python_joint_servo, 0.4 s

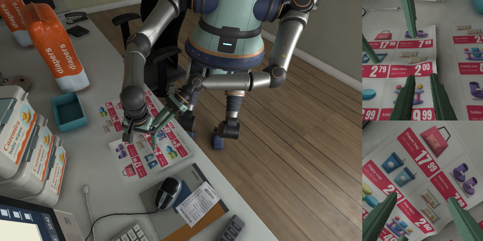R joints 68 22 -54 49 -124 95 23, 587 -251 42, 0 -1 -100, -8 -100 0, 80. L joints 59 -7 -88 73 -161 47 52, 494 -226 34, 56 -56 -61, -71 -71 -1, 23. Torso joints 274. Camera 944 -69 645, -63 -8 -77, -18 98 4
right.servo_j([1.180, 0.382, -0.943, 0.858, -2.158, 1.664, 0.410])
right.gripper.move(0.080)
left.servo_j([1.024, -0.117, -1.530, 1.270, -2.802, 0.812, 0.899])
left.gripper.move(0.023)
torso.move(0.274)

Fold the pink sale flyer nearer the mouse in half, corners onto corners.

right.servo_j([1.179, 0.383, -0.916, 0.831, -2.178, 1.667, 0.671])
left.servo_j([1.038, -0.111, -1.522, 1.220, -2.769, 0.759, 0.863])
left.gripper.move(0.057)
